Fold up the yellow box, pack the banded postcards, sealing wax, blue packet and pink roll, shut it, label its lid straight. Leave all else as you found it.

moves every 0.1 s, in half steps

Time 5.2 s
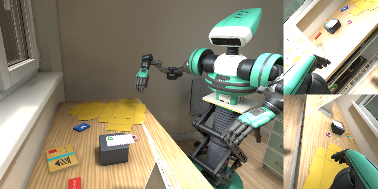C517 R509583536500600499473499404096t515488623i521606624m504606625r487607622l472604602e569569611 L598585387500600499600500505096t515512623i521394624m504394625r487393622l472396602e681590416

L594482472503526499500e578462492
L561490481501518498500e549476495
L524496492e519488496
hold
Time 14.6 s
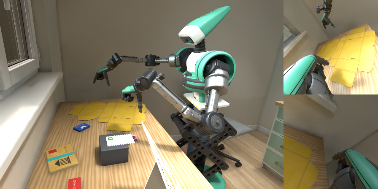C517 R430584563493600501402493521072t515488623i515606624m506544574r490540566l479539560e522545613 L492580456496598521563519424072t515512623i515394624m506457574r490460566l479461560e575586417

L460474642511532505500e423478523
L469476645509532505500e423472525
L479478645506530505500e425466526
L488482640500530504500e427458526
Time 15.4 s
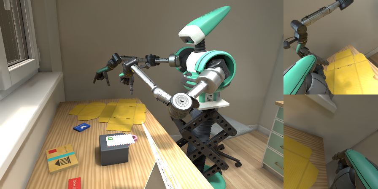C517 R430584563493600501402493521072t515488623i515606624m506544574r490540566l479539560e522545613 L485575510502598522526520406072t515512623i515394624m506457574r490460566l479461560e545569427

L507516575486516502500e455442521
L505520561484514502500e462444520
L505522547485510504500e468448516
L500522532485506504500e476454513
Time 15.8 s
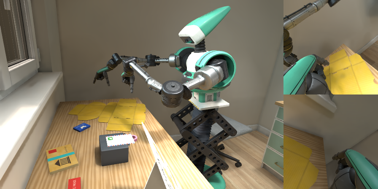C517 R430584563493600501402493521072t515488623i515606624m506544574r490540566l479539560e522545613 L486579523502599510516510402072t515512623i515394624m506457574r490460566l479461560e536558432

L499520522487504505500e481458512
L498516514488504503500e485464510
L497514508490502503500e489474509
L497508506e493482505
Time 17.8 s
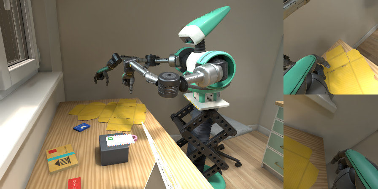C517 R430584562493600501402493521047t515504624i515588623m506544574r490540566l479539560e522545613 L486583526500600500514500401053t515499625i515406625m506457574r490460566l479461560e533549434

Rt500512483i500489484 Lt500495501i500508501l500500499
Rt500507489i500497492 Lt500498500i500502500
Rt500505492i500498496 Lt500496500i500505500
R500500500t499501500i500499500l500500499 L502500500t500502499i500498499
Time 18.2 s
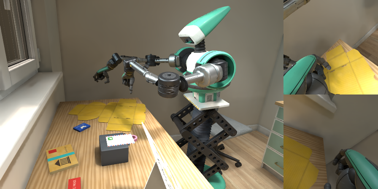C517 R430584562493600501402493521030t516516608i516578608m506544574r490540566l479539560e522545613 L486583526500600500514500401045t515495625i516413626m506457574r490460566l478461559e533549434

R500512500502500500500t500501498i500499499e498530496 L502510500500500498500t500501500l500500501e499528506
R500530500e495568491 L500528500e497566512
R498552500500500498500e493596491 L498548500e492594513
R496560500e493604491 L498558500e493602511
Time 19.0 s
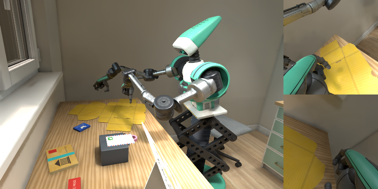C517 R429600563494600502402494521029t516516607i516577608m506544574r490540566l478539560e520575610 L485599526502600501513500401049t515497625i515409625m506457574r490460566l478461560e530578437

R502540498e491584491 L502542500e487574507
R500532500e489584487 L500534500500500502500e485572508
R500518500e486578484 L502520500e483566510
R502500498502500502500e492552483 L502502500e489540511
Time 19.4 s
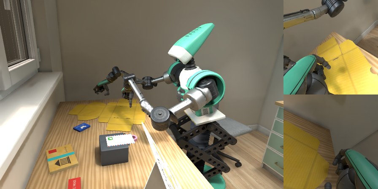C517 R429608563494600501402494521029t516516607i516577608m506544574r490540566l478539560e518592608 L485607526501600500513500401049t515497625i515409625m506457574r490460566l478461560e528593439

Re497522490 L502494500498500502500
R502490500
hold
hold
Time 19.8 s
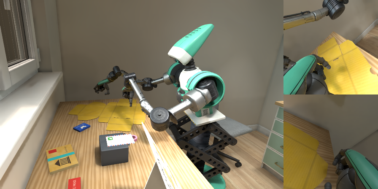C517 R430606563493600502403492521029t516516607i516577608m506544574r490540566l478539560e518594607 L486606526500600499513500401049t516497625i515409625m506457574r490460566l478461560e527594440

R468522502497496490500 L499534508501510508500
R437538503496492479500 L500562518502518516500
R419548503495490475500 L502572520500520518500
R423548503495490477500 L500560514500516514500
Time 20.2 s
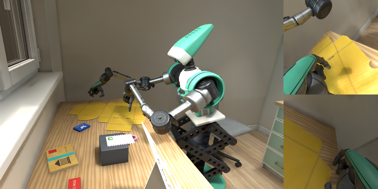C517 R420612563505600500402504517029t516516607i516577608m506544574r490540566l478539560e513591599 L485615529492600500504500400049t515497625i515409625m506457574r490460566l478461560e529598440

R443556504496492485500 L501548508
R468560500499496492500 L502536502
R486554498500498498500 L500520500
R494540499 L500520498500500500500t500499500
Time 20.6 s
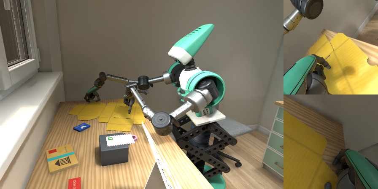C517 R412624563513599498402513513029t516516607i516577608m506544574r490540566l478539560e509588590 L485621530488599500500500400050t514498625i515409625m506457574r490460566l478461560e530600440

R496524500 Li500500501
Lt501498500
hold
Lt502497500
R498508500i500501502
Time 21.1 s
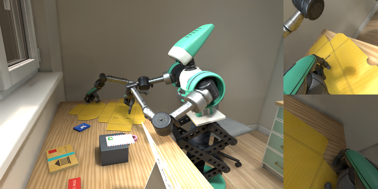C517 R412625563512599499402512513029t516516607i516576606m506544574r490540566l478539560e509589591 L486621530487599501500501400050t514498624i515410626m506457574r490460566l478461560e531601440

R498512500
R500516500i499502502
Lt503497501
Ri499503502 Lt503496501
Ri499503503
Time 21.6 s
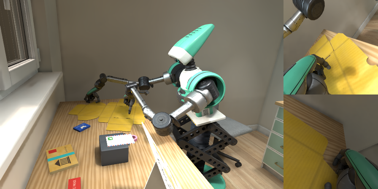C517 R412625564510599498401511513029t516516607i516576606m506544574r490540566l478539560e509589591 L486621530487599501500501400050t514498624i515409626m506457574r490460566l478461560e531601440

Ri499504503
L496520498
R500512498 L496526498t504496501
R502508498 L496530498t504496500
R509508495i499504503 L496532498
R513510493 Lt502494500i500503500l501500499
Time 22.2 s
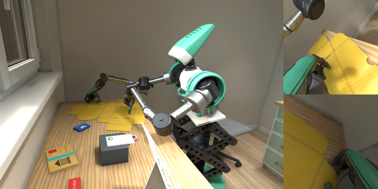C517 R413625563511599499401511513030t516516607i516580608m506544574r490540566l478539560e510590591 L486621530487599501499501400050t514498624i515409626m506457574r490460566l478461560e531601440

R513512493 Lt501492501i500506500m500500497r500500498l501500497
R511512495 Lt501494501i500505500r500500497
Ri500499501 Li501504501m500500497r500500497l500500497
Ri500498501 Lt502495501i501503501m500500498r500499498l500499498
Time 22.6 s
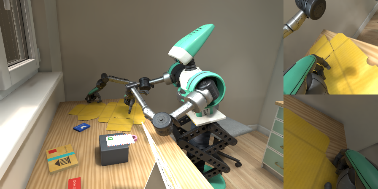C517 R415625562510599499401511513031t516516607i515581608m506544574r490540566l478539560e511591593 L486621530487599501499501400051t514499624i514410625m506457571r490460563l479461556e531601440

Ri500497501 Lt502496501i501502501l500499499
Lm500500501l500500501
Ri500497501 Li500501500r500500501
R502512498i500497500 Lt501497501
R506512497 Lm500500501r500500502l500500501
Ri500497500 Lm500500501
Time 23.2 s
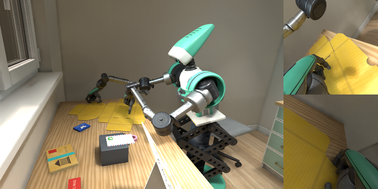C517 R416625562511599499401511513031t516516607i516580608m506544574r490540566l478539560e511592593 L486621531487599501499501400051t514499624i514410625m506457571r490460563l479460557e530601440

Ri501495500 Lt502495500i501502500
Ri501494500 Lt502493500i501504500m500500499r500500499l501500499
Ri501493500 Lt502492501i501505501m500500497r500500497l501500498
R502512498 Lt501494501i500503501
R504512496i501493500 Lt501495501
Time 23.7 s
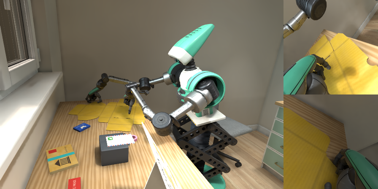C517 R416625562511599499401511513031t516516607i516580608m506544574r490540566l478539560e511592593 L486621530487599501499501400051t514499624i515410625m506457569r490460562l479460556e530601440

Ri501492500 Li500502500m500500501r499500500
R504512496i501491499 Lt501496500i500501500r499500501l500500501
Lm500500502
Ri502490499 Lr500500502l500500502
Ri502489498 Lt501497501
R504512496i502488498 Li500501501m500500501
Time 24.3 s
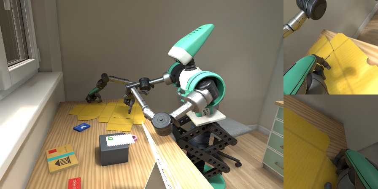C517 R416625562511599499401511513031t516516607i516581608m506544574r490540566l478539560e511592593 L486621530487599501499501400051t514499624i515410625m506457571r490460564l479460558e531601440

R507500495500498502500 Lr500500501
R507486495503498512500i502487498 Lm500500501
R509468495503500525500i502486497 Lm500500501
R515458496504500533500i502485496
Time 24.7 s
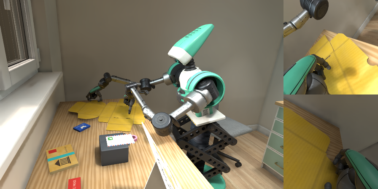C517 R416620562498600500401498514031t516516607i515581609m506544574r490540566l478539560e513594597 L486621531487599501499501400051t514499624i515411626m506457572r490460565l479460558e531601440

R521452494504498537500i503485495e532518554 Ll500500501
R525454495504498537500
R531456493504498535500i503484495
R535460494505498529500i503484494 Ll501500500
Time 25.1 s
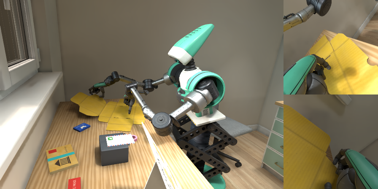C517 R420609562473596504405472513031t516516607i516580609m506544574r490540566l478539560e519597607 L486621531487599501499501400051t514499624i515411626m506457573r490460565l478460559e531601440

R537462492502498516500i503483494
R539464492
R537464492498498486500i502488495 L496532496
R537468490497498472500i502490496 Lt502492501i501504500m500500499r500500499l500500499
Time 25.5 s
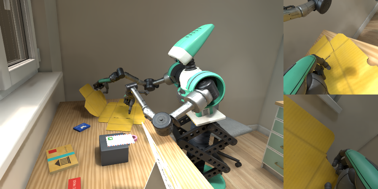C517 R426601562470595504406470513027t516516607i517572606m506544574r490540566l478539560e522597611 L486621531487599501499501400051t514500624i514411626m506457573r490460565l479460559e531601440

R533472490496498461500i501492497 Lt502490501i501506500m500500497r500500497l500500497
R529470495495500459500i499504502
R524470499495500459500i498511504 Lt502491501i501506501m500500497r500500497
R522472499495500459500i498511504 Lt502493501i501504501m500500497r500499498l500499498
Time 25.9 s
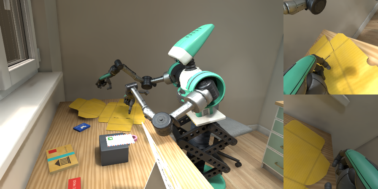C517 R435595560500600500401500513027t516516607i517573606m506544574r490540566l478539560e516591606 L486621530487599501500501400050t514499624i514410625m506457569r490460561l479460556e531601440

R522472501497500459500 Lt502494501m500499498
R526470499496500463500e476458479 Li501503500
R534470498497500475500e488466501 Lt502492500i501505500
R542470499e501472522 Lt502491500i501506500r500499499
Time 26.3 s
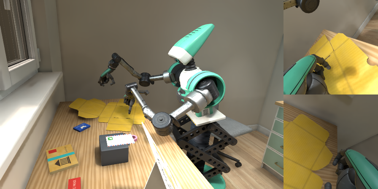C517 R443588560521598497403521513029t516516607i516577607m506544574r490540566l478539560e511583603 L486621530487599501500501400051t514499624i515410625m506456567r490459560l478459554e531600440

R548474500e510476537 Lt501492501i500505501m500500499
R548474499e513472542 Lt501493501i500504501
R548482500e514474540 Lt501495501i500503501m500500501r500500501
R534490500500500500500e514476534 Li501502500l501501501
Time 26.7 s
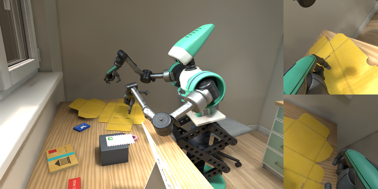C517 R454583560520598498403520513029t516516607i516577607m506544574r490540566l478539560e514578611 L486621530487599501499501400051t513499624i514410626m506456567r490458560l478459554e531601440

R484510502501500512500e511484525 Lt502496501i501501500m500501503r500501502l501501502
R431528504503500525500e507498513 Lr500501502
R405546505505500531500 Lm500500503r500501502l500500502
R401554505504498533500 Lt502497500r500500502
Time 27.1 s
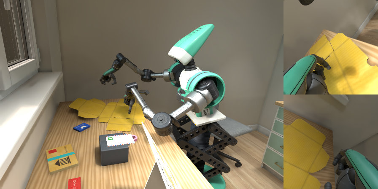C517 R441588561504600500401504513029t516516607i516577607m506544574r490540566l478539560e515577614 L486621531487599501500501400051t514499624i515410625m506456571r490460563l479460557e530601440

R409566504503498530500 Lt502496500
R415574506503500527500
R424580515502500518500
R434576531501498512500
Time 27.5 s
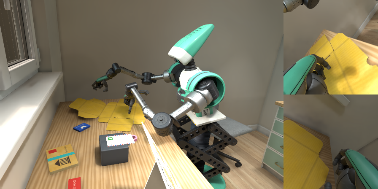C517 R425602563489599501401489512029t516516607i516577607m506544574r490540566l478539560e516583612 L486621530487599501500501400051t514499624i515410625m506456571r490459564l479460557e531601440

R467552561501492508500
R500522589501482508500 Lt501497501m500500501l500501501
R529498602499472508500 Lr500500501
R543490602499466506500 Li500501501
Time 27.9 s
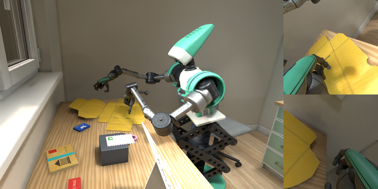C517 R425605577484599500401484501029t516516607i516577607m506544574r490540566l478539560e525585623 L486621531487599501500501400051t514499624i515410625m506456572r490459564l478461558e530601440

R547486598499462506500
R544486590499464506500
R527492560498478504500
hold
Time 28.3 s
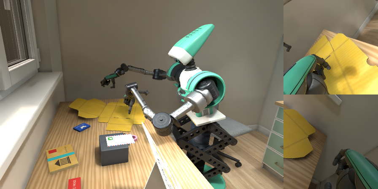C517 R435602594480598496404479479029t516516607i516577607m506544574r490540566l478539560e541579638 L486621531487599501499501400051t513499624i514410626m506456572r490459564l478461558e531601440

Lt502495501i501501500
Li501502500m500500499r500500499l501499499
hold
R496502502500500500500
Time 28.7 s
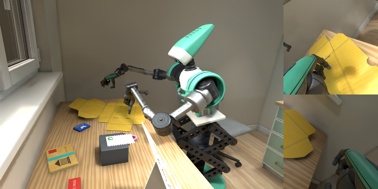C517 R435602594480598495404480479029t516516607i516577607m506544574r490540566l478539560e542579638 L486621531487599501500501400051t514499624i515410625m506456572r490459564l479460558e530601440

R483506486501504494500 Lm500500499r500500499l500500499
R464512460502512482500 Lt502494500i501503500m500500498
R447516436501520474500 Lt502493500r500500498l500500499
R442516427501522470500 Lm500500498l500500499
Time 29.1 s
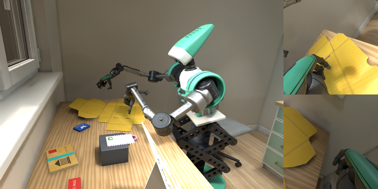C517 R428604586492600497401492488029t516516607i516577607m506544574r490540566l478539560e531582630 L486621530487599501500501400051t514499624i515410625m506456570r490459562l479460556e531601440

R444514429501522470500 Lt501494501
R444514429503522470500 Lt501495501i500502501m501500500
R444514429503522470500 Lt501496501m500500501r500500501
R442516429503522470500 Lm500500502l500500501
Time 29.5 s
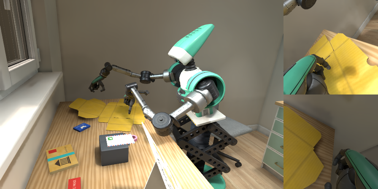C517 R418606571513599497401513503029t516516607i516577607m506544574r490540566l478539560e513580608 L486621530487599501500501400051t514499624i514410625m506456570r490459562l479460556e531601440

R451524438503520474500 Li501501500r500500502
R463538453503516478500 Lt502497500m500500502l500500502
R479552475500510482500
R491560489500504486500 Li500501501
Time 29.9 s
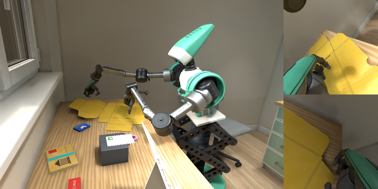C517 R413613563528596496405529512029t516516607i516577607m506544574r490540566l478539560e504572586 L486621530487599501500501400051t514499624i515409625m506456572r490459564l478460558e530601440

R503556494499500492500 Lt501497501m500500501r500500501
R515542492500500496500
R523526491
R527518489 Li501500500
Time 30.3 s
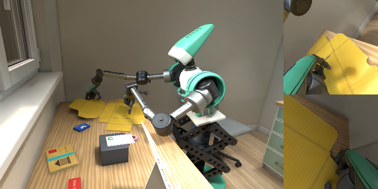C517 R417620561530595496406531513029t516516607i516577607m506544574r490540566l478539560e505576586 L486621531487599501499501400051t513499624i514410626m506456572r490459564l478460558e531601440

R525500491500500502500e512516540
R521472492500500504500e510504539
R523446493499500508500e511498542
R529434495500500514500i501496499
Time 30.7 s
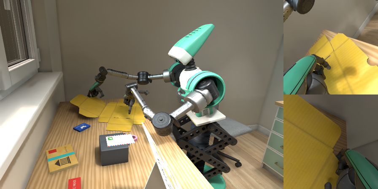C517 R422613560526597497404526513031t516516607i515582609m506543574r490540566l478539560e507579595 L486621531487599501500501400051t514499624i515410625m506456573r490459564l478460558e531601440

R535424496502498516500i501494498 Lm500500501
R543424497502498518500i501493498m500500501 Ll501500501
R555422494502498516500i501492498
R571420494501498512500i501491497
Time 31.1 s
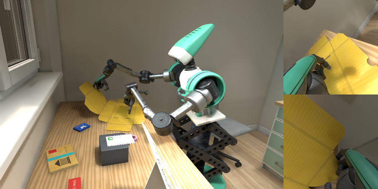C517 R432597560513599499402513513031t516516607i516582609m507542573r490540566l478539560e511579606 L486621531487599501500501400051t514499624i515410625m506456573r490459565l479460559e531600440

R575428494501498506500i501490497
R565448495500498502500i501489496
R555466496i501488496e511490523
R551474498i501493497m500501501e510490521
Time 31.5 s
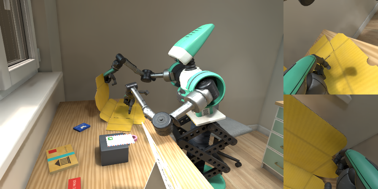C517 R446587559510600499401510513027t516516607i517574606m506543574r490540566l478539560e515578613 L486621530487599501500501400051t514499624i515410625m506456573r490459565l479460559e531600440

R516486502502500504500i500496499
R457512509502500514500i500498500
R412542512503500523500i500500501
R402566511503500527500i499501501
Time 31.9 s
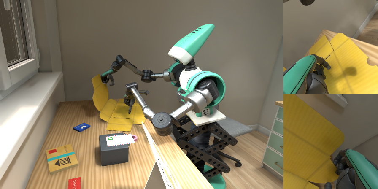C517 R437590561499600501401499513027t516516607i517572606m506543575r490540566l478539560e516578614 L486621530487599501500501400051t514499624i515410625m506456573r490459565l479460559e531601440

R408580510503500525500i499502501
R414588512502500518500i499503500
R436574533500496514500i499503500
R470548569501488510500e535508546
